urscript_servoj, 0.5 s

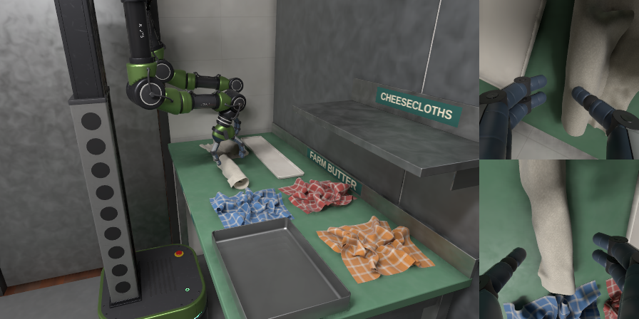R joints -17 -8 92 8 -110 17, 373 -127 884, 22 1 -97, 97 1 22, 81, tips 0 -50 145, 12 49 147, -12 49 147. L joints -3 7 75 10 -108 21, 474 194 883, 19 6 -98, -93 -30 -20, 30, tips 0 24 145, 12 -23 147, -12 -23 147. Torso joints 827. Base. Camera 36 -1312 1393, 28 88 -39, 95 -31 -1
servoj([-0.2902, -0.1344, 1.5976, 0.1371, -1.9145, 0.2947]) # right
rq_move(90) # right
set_thumb([0.000, -0.050, 0.145]) # right
set_index([0.012, 0.049, 0.147]) # right
set_middle([-0.012, 0.049, 0.147]) # right
servoj([-0.0453, 0.1167, 1.3150, 0.1766, -1.8913, 0.3724]) # left
rq_move(194) # left
set_thumb([0.000, 0.024, 0.145]) # left
set_index([0.012, -0.023, 0.147]) # left
set_middle([-0.012, -0.023, 0.147]) # left
set_torso([0.827])
set_base([0.000, 0.000, 0.0000])

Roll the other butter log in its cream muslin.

servoj([-0.2901, -0.1333, 1.5963, 0.1371, -1.9147, 0.2947]) # right
rq_move(89) # right
servoj([-0.0442, 0.1347, 1.2408, 0.1764, -1.8323, 0.3640]) # left
set_base([0.000, 0.000, -0.0001])
